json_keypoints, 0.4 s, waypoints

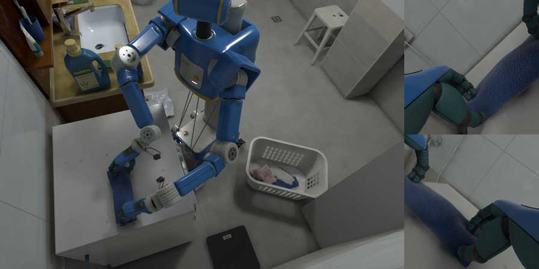R 665 151 886, 37 3 -93, 90 -28 35, 34, tips 15 23 125, 21 71 125, 4 72 125. L 749 317 885, 31 -16 -94, -84 42 -35, 35, tips 15 -22 125, 21 -72 125, 4 -71 126. Base. Camera 738 655 1909, -38 -34 -86, -72 70 4
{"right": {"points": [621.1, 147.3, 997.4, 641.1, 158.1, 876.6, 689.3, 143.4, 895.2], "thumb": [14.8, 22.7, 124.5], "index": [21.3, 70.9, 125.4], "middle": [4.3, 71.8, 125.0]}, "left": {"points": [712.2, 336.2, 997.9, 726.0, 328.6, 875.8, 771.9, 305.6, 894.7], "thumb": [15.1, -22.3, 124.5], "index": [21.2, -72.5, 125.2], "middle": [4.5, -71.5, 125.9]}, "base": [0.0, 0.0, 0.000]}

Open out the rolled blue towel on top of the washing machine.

{"right": {"points": [621.7, 146.8, 998.2, 646.8, 156.2, 879.5, 683.4, 145.4, 893.3], "thumb": [14.9, 28.6, 124.6], "index": [21.4, 63.0, 125.5], "middle": [4.3, 65.1, 125.0]}, "left": {"points": [712.4, 335.5, 996.5, 734.8, 324.2, 878.0, 762.5, 310.3, 889.1], "thumb": [15.2, -29.0, 124.7], "index": [21.3, -65.8, 125.3], "middle": [4.5, -63.5, 125.2]}, "base": [0.0, -0.5, 0.000]}
